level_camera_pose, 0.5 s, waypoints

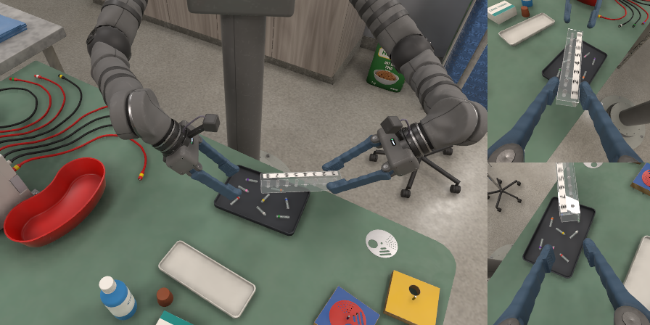R -30 622 471, 63 77 0, 8 -6 -99, 50. L 187 612 472, -80 60 -4, -5 0 100, 33. Camera 1577, 0 77 64, 100 0 0
R492656368563577500508494401050 L547653368420560496495500600033

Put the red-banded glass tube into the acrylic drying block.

R495663372524597501550489414030 L558651370421560490488500599023
